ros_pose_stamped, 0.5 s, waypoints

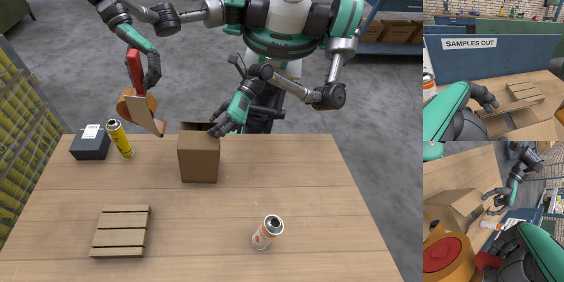R 594 -351 429, 62 2 -78, -31 92 -22, 16, tips 16 33 124, 20 65 125, 3 62 125, -13 60 121, -28 61 109. L 553 -159 282, 21 -64 -74, -97 -25 -6, 47, tips 15 -16 124, 23 -77 126, 7 -78 125, -10 -40 66, -22 -39 59. Base. Camera 1002 -56 784, -60 -14 -78, -27 96 3
right_pose: {position: {x: 0.5943, y: -0.3513, z: 0.4291}, orientation: {x: -0.188, y: 0.925, z: -0.053, w: 0.325}}
right_gripper: {position: 0.0158}
right_thumb: {thumb_x: 0.0165, thumb_y: 0.0327, thumb_z: 0.1241}
right_index: {index_x: 0.0198, index_y: 0.0646, index_z: 0.1247}
right_middle: {middle_x: 0.0035, middle_y: 0.0623, middle_z: 0.1250}
right_ring: {ring_x: -0.0130, ring_y: 0.0595, ring_z: 0.1213}
right_little: {little_x: -0.0278, little_y: 0.0614, little_z: 0.1092}
left_pose: {position: {x: 0.5525, y: -0.1588, z: 0.2817}, orientation: {x: 0.731, y: -0.579, z: 0.302, w: 0.198}}
left_gripper: {position: 0.0466}
left_thumb: {thumb_x: 0.0150, thumb_y: -0.0160, thumb_z: 0.1245}
left_index: {index_x: 0.0234, index_y: -0.0775, index_z: 0.1257}
left_middle: {middle_x: 0.0065, middle_y: -0.0778, middle_z: 0.1254}
left_ring: {ring_x: -0.0097, ring_y: -0.0402, ring_z: 0.0657}
left_little: {little_x: -0.0215, little_y: -0.0390, little_z: 0.0594}
base: {forward: 0.0000, left: 0.0000, turn_left: 0.000}

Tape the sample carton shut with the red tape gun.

right_pose: {position: {x: 0.5935, y: -0.3514, z: 0.4305}, orientation: {x: -0.188, y: 0.925, z: -0.054, w: 0.326}}
right_gripper: {position: 0.0009}
right_thumb: {thumb_x: 0.0125, thumb_y: 0.0617, thumb_z: 0.1111}
right_index: {index_x: 0.0199, index_y: 0.0447, index_z: 0.1169}
right_middle: {middle_x: 0.0040, middle_y: 0.0550, middle_z: 0.1223}
right_ring: {ring_x: -0.0126, ring_y: 0.0566, ring_z: 0.1206}
left_pose: {position: {x: 0.5514, y: -0.1584, z: 0.2454}, orientation: {x: 0.731, y: -0.579, z: 0.301, w: 0.198}}
left_gripper: {position: 0.0460}
left_thumb: {thumb_x: 0.0148, thumb_y: -0.0163, thumb_z: 0.1244}
left_index: {index_x: 0.0235, index_y: -0.0773, index_z: 0.1257}
left_middle: {middle_x: 0.0064, middle_y: -0.0773, middle_z: 0.1254}
left_ring: {ring_x: -0.0098, ring_y: -0.0410, ring_z: 0.0649}
left_little: {little_x: -0.0212, little_y: -0.0391, little_z: 0.0587}
base: {forward: 0.0000, left: -0.0002, turn_left: 0.000}
